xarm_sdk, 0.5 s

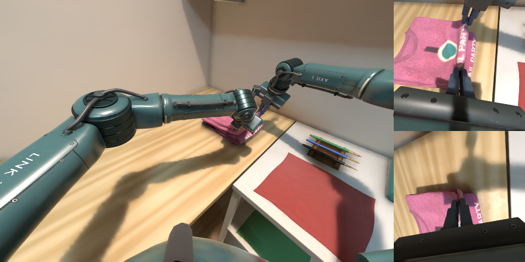R 642 -351 874, 34 0 -94, -75 -60 -27, 6. L 545 -236 876, 55 -40 -74, -76 -60 -24, 5. Base. Camera 115 -8 1204, 78 -7 -63, -9 -100 0
right.set_servo_cartesian([642.0, -351.1, 874.2, -163.8, -11.9, -54.5])
right.set_gripper_position(46)
left.set_servo_cartesian([545.2, -236.4, 875.9, -161.7, -39.3, -63.3])
left.set_gripper_position(36)
base.move(0.0, 0.0, 0.0)

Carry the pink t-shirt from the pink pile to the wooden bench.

right.set_servo_cartesian([657.3, -339.6, 940.0, -153.0, -11.8, -57.2])
right.set_gripper_position(0)
left.set_servo_cartesian([562.6, -224.1, 940.7, -152.3, -37.8, -69.2])
left.set_gripper_position(0)
base.move(-0.1, 0.1, 0.0)
